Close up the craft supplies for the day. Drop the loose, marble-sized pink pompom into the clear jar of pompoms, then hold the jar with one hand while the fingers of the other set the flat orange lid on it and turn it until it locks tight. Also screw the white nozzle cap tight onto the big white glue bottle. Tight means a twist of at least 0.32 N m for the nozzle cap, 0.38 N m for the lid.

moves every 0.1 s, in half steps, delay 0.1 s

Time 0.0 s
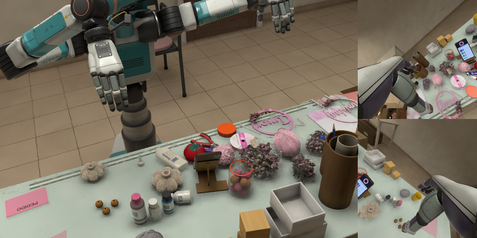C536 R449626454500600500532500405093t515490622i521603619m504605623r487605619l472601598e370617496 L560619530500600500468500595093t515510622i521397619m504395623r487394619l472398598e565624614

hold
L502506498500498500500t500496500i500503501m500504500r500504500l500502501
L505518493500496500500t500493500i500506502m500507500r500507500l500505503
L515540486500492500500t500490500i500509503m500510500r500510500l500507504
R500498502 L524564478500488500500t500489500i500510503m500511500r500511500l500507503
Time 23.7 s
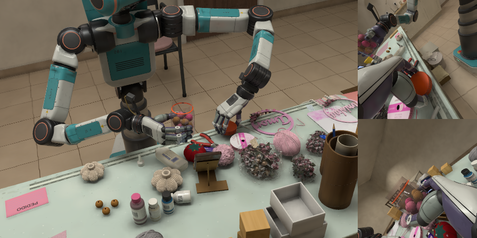C536 R489676486597500524524500403063t515507623i522586623m504584623r488586619l473583606e364706524 L526712526500600500595500533060t515491623i521416623m504416623r487421619l472420607e567648607

L506410483500470500500
R500498502 L509412473502448500500i500520499e502470518
L513418465502434500500
L512418459500432500500
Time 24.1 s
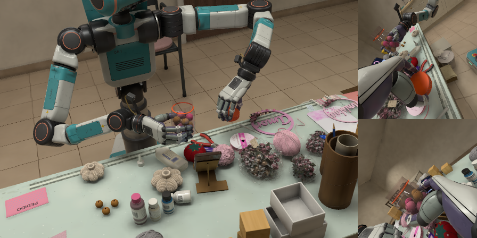C536 R489677487597500524524500403063t515507623i522586623m504584623r488586619l473583606e364706524 L528693521500600500581500559060t515490623i521415623m503415623r487422620l472422607e567643611

L508418459498430500500i499521498r500505499
R498498500 L502422460500430500500
L490426461500430500500
L476432462500430500500
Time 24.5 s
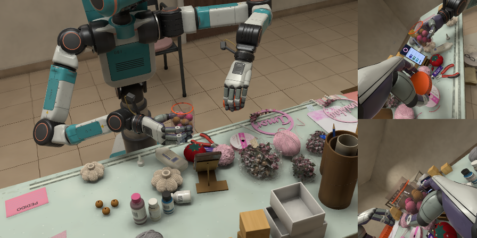C536 R489676486597500523523500403063t515507623i522586623m504584623r488586619l473583606e364706524 L529676512500600501540499592060t516490623i521415623m503415623r487423619l472422607e567639610

R500500502 L464436463500430500500
L456438462500430500500
L452440461498428500500
L452442461498428500500
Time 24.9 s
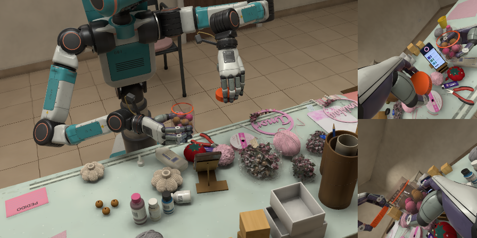C536 R489677486597500524524500403063t515507623i522586623m504584623r488586619l473583606e364706524 L521662504500600501488499599060t516490623i521415623m503415623r487424619l472422607e565632597

L450444463500430500500t500467491i499521499m501515497r501503500e457436394
L452446465500430500500
L453456469500430500500
L455474472500430500500e430430419
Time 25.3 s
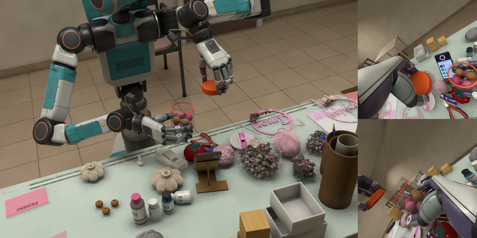C536 R489676486597500524524500403063t515507623i522586623m504584623r488586619l473583606e364705524 L512651496500600500444500583060t515490623i521415623m503415623r487423619l472422607e556619574

R500498500 L458486478500430500500e422412440
L458492486500430500500e417416450
L461500488500432500500e411426455
L462504486500432500500e405432459
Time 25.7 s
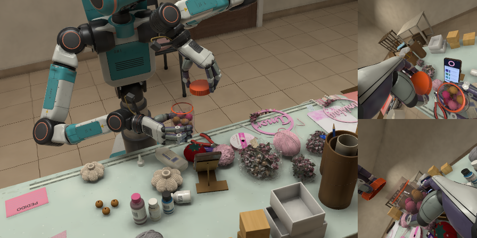C536 R489676486597500524524500403063t515507623i522586623m504584623r488586619l473583606e364706524 L501647491500600501407500537060t515490623i521415623m504415623r488423619l472422607e540603559

L461502488500430500500e400440462
L461502488500430500500e398452466
L463504488498430498500e400468466
L461502488498432498500e416492462
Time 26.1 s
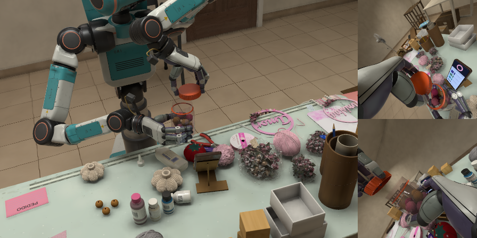C536 R489677486597500524524500403063t515507623i522586623m504584623r488586619l473583606e364706524 L493648488500600501401500485060t515490623i521415623m504415623r488423619l472422607e518590550

L467506493500446500500e446512465
L483518496500470502500
L496518498500486500500
L500506500
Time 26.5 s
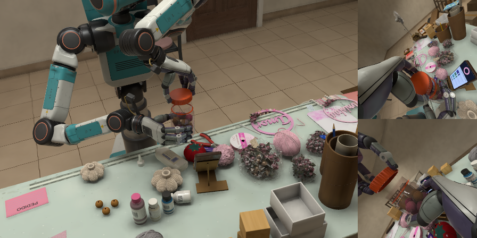C536 R489677486597500524524500403063t515507623i522586623m504584623r488586619l473583606e364706524 L487651486500600500412500453060t515490623i521415623m504415623r488423619l472422607e505591543

hold
hold
hold
hold
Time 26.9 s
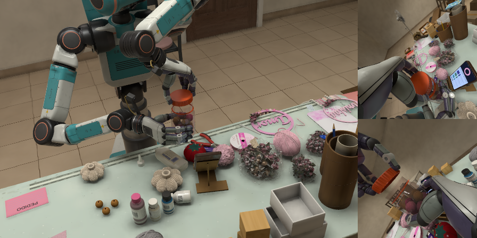C536 R489676486597500524524500403063t515507623i522586623m504584623r488586619l473583606e364706524 L487651486500600500412501452060t515490623i521415623m504415623r488423619l472422607e505591543

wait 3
L496500502
Lt499467491m502515497
hold
L500498502
hold
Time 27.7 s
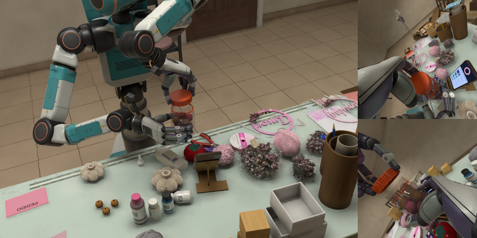C536 R489676486597500524524500403063t515507623i522586623m504584623r488586619l473583606e364706524 L487651486500600500412500452060t514490623i522415623m505415623r488423619l472422607e505591543

Rt503540489i498476499m500491500l503501500 L500500502498500502500
L502502504496500504500
L503502506494500505500
L503504506494500505500
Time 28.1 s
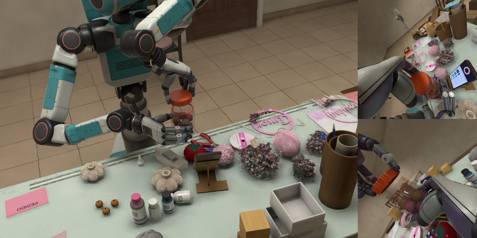C536 R489676486597500524524500403063t516508623i521587623m504584624r488586619l473584606e364706524 L487652486499600499412499452060t514490623i522415623m505415623r488423619l472422607e506591543

L503506506496500502500t502467491m500515497
L502506504498500502500
L502508502498500502500
L500508500
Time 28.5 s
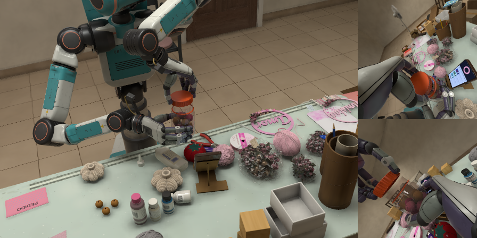C536 R489676486597500524524500403063t516508623i521587623m504584624r487586619l473584606e364706524 L488653487496600496412495452060t514490623i522415623m504415623r488423619l472422607e509591545

L500508500
L498510500
L500510502
L500510502
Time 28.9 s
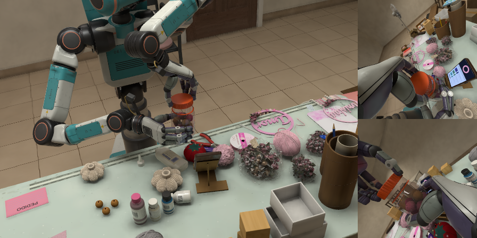C536 R489677486597500524524500403063t516508623i521587623m504584624r487586619l473584606e364706524 L488655487496600495412494452060t514490623i522415623m504415623r488423619l472422607e510592544

L500512500
R500498500500500500500 L500498500
L498494500t503467491i499522498
R500498502
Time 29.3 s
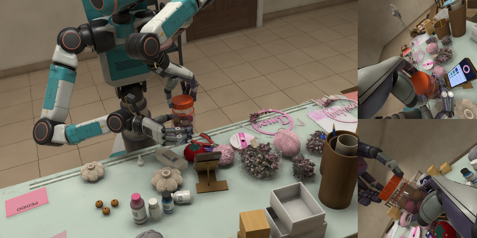C536 R489677486597500524524501403063t515508623i520587623m504584624r487587619l473584606e364706524 L488656487496600495412494452060t514490623i522415623m504415623r488423620l472422607e510592544

hold
hold
Ri500474498m500490498r500494501l502501500 L500500504
hold
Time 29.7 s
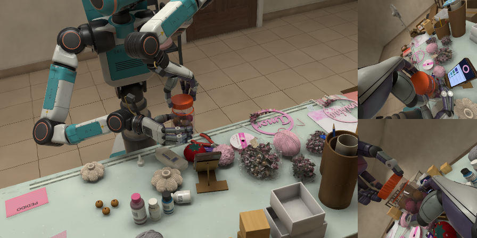C536 R489677486597500524524501403063t515508623i520587623m504584624r487586619l473584606e364706524 L488656487496600495412494452060t515490623i522415623m504415623r488423619l472422607e510592544

L500502500
Rt502539489r500497500
L500502500
Rl501503499
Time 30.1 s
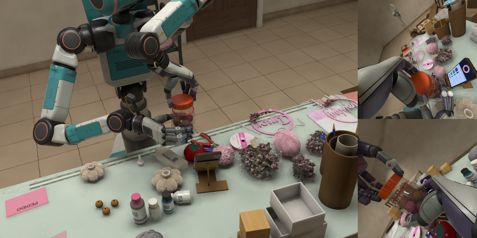C536 R489677486597500524524501403063t515508623i521586623m504584623r487586620l473585605e364706524 L488656487496600495412494452060t516490623i522415623m504415623r488423619l472422607e510592544

L498504500
hold
Rl501503499
Rr501495500l499498501
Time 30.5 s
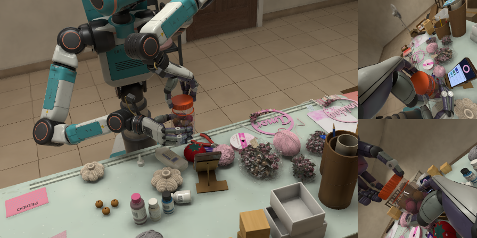C536 R489677486597500524524501403063t515508623i520587623m503584623r487587620l473588604e364706524 L488656487496600495412495452060t516490623i522415623m504415623r488423619l472422607e510592544

hold
L500498502
hold
Rm501490499l500498501 L500498500
L500498498
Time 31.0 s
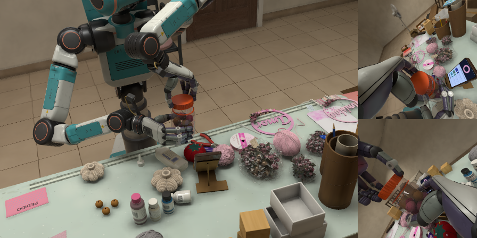C536 R489677486597500524524501403063t515508623i520587623m503584623r487586620l472586605e364706524 L488656487496600495412494452060t516490623i522415623m504415623r488423619l472422607e510592544

L498500498
L498502500
Rt501539488l501498500 L502504502
L504502500
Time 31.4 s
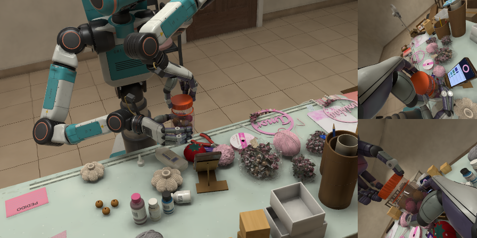C536 R489677486597500524524501403063t515508623i520587623m504584623r487586620l472584606e364706524 L487656487496600496412495452060t516490623i522415623m504415623r488423619l472422607e509592544

Rl501500500
Rr500495500l501503499 L500500500
L496498500
Rl501500500 L494498501
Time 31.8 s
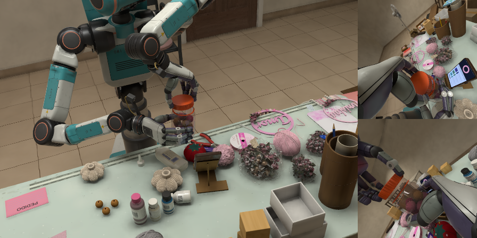C536 R489677486597500524524501403063t515508623i520587622m504585624r487587620l472586605e364706524 L488656487496600496412495452060t516490623i522415623m504415623r488423619l472422607e510592544

L494498503
L498498504
Rr500495500l500498501 L500500504
L500502502
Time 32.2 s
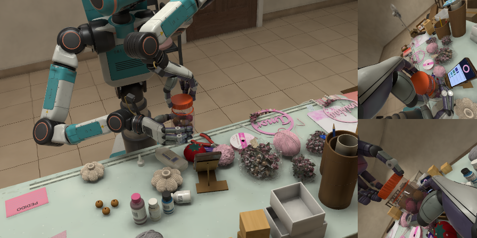C536 R489677486597500524524500403063t515508623i521587622m504585624r487587620l472586605e364706524 L487656487496600495412494452060t516490623i522415623m504415623r488423619l472422607e510592544

L498504500
hold
L500502500t500467491m501515498
L500502500
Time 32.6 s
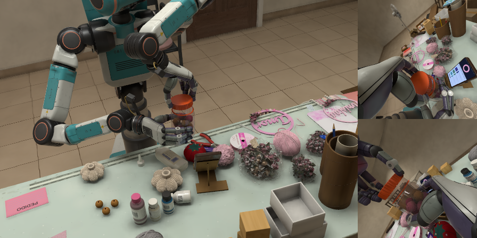C536 R489677486597500524524500403063t514508623i521587622m504585624r487587620l471585606e364706524 L487656487496600495412494452060t516490623i522415623m504415623r488423619l472422607e510592544

hold
L498502500
L498500502
L500500504
L502500504
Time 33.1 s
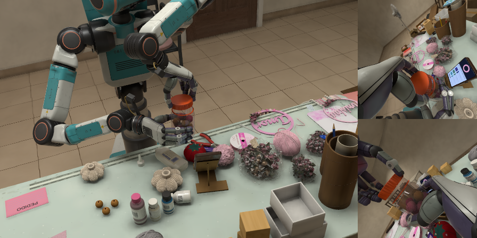C536 R489677486597500524524500403063t514508623i521587622m504585624r487587620l471585606e364706524 L487656487496600495412495452060t515490623i522415623m505415623r488423619l472422607e510592544

L504498502
hold
L502500502
Rt504539488m500489498l500498500 L500502502
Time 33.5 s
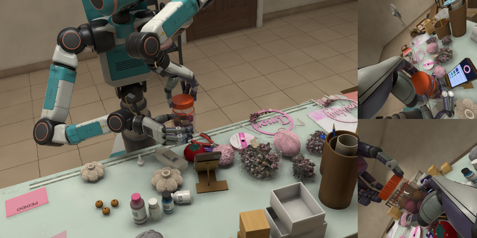C536 R489677487597500524524500403063t514508623i521587622m504585624r487587620l472584606e364706524 L488656488496600495412494452060t515490623i522415623m505415623r488423619l472422607e510592544

L498504500
Rl500499500 L496502498
Rl500504499 L498502498
L500504500
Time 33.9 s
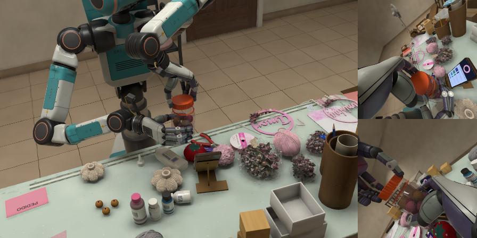C536 R489677486597500524524500403063t514508623i521587622m504585623r487587620l471584606e364706524 L488656487496600495412494452060t515490623i522415623m505415623r488423619l472422607e510592544

L500504502500500500500
Rl501502499 L500504502
L500504502
Rl501502499 L500506502500500500500
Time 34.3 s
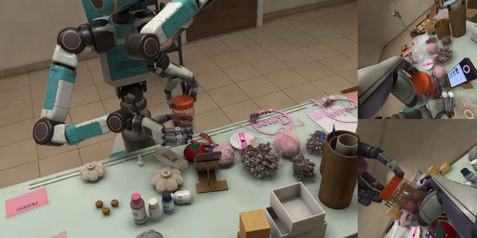C536 R489677486597501524524500403063t514508623i520587622m503584623r487587620l471588605e364706524 L488657487497600495412495452060t515490623i522415623m505415623r488423619l472422607e510592544

Rl500504499
Rl500505499 L498504502500500498500
hold
Rl501500500 L498504500502498498500
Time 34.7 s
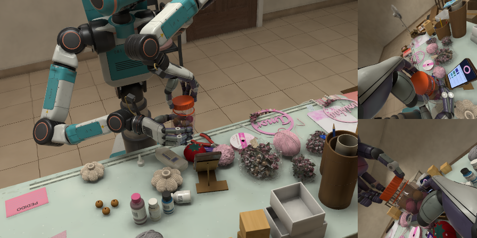C536 R489677486597501524524501403063t514508623i520587622m503584623r487587620l472592603e364706524 L488657487498600495412496452060t515490623i522415623m505415623r488423620l472422607e510592544

L498504500502498496500
L498502500
Rl500498501 L500498502
L500500502
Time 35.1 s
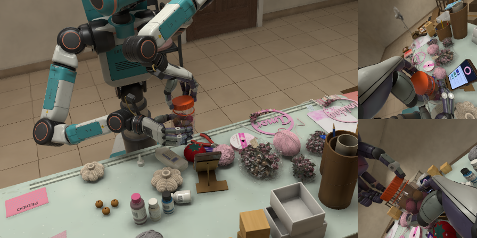C536 R489677486597500524524501403063t514508623i520587622m503584623r487587620l472592603e364706524 L488657487501600495413498451060t515490623i522415623m505415623r488423620l472422607e509592543

hold
Rr500494500l500498501 L498504502
L498504502t502467490i498523498
L500506500
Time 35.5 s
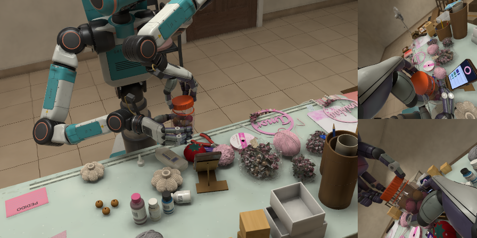C536 R488677487597500524524500403063t514508623i520587622m503584623r487586620l472589604e364706524 L488657488500600495413498452060t515490623i522415623m505415623r488423620l472422607e509592543

Rl500498501 L502504500
L500500500
hold
Rl500498501
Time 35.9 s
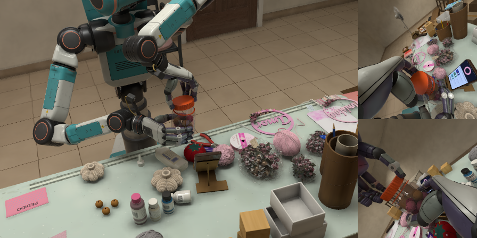C536 R489677486597500524524500403063t514508623i520587622m503584623r487586620l472587605e364706524 L488657487500600495413498451060t516489623i522415623m505415623r488423620l472422607e509592543

L498504500
L496506500
hold
L498502502
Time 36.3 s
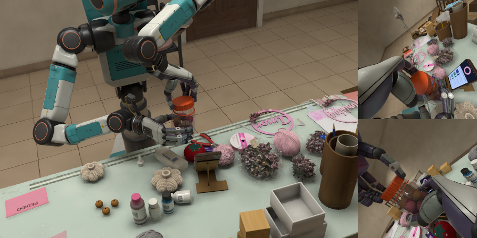C536 R489677486597501524524501403063t514508623i520587622m503584623r487586620l472586605e364706524 L488657487501600496413498451060t516489623i522415623m505415623r487423620l472422607e509593543

L498500504
hold
L498504500
hold
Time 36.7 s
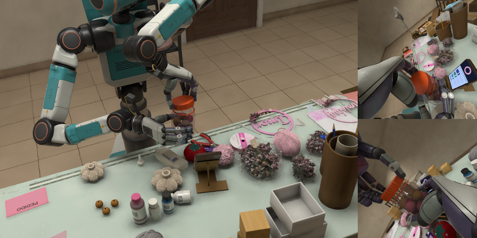C536 R489677486597500524524500403063t514508623i520587622m503584623r487586620l472586605e364706524 L488657487501600495413498451060t516489623i522415623m505415623r488423620l472422607e509592543

hold
L498502502
L500500504
Lt500468490i498524498m500516497r501504500
hold
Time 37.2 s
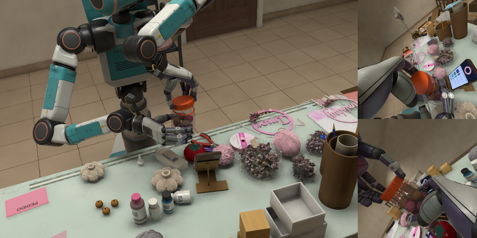C536 R489677487597500524524500403063t514508623i520587622m503584623r487586620l472586605e364706524 L488657487501600495413498451060t516489623i522415623m505415623r488423620l472422607e509592543

hold
Rm501490499l499498500 L500504500
hold
Rl499500500
Rl500505499 L500500504
